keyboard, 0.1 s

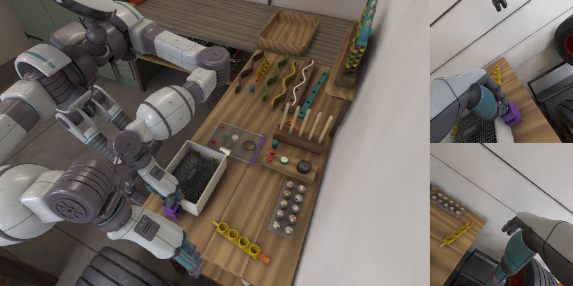R -116 597 171, -1 100 0, 90 1 -44, 119, tips 21 -14 152, 30 130 154, 6 130 155. L -171 783 383, 4 100 -2, -90 5 43, 0, tips 21 -52 152, 34 -64 154, 9 -65 154. Base. Camera 880, -1 78 63, 100 2 0

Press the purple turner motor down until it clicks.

L> f4 index 0 2 0
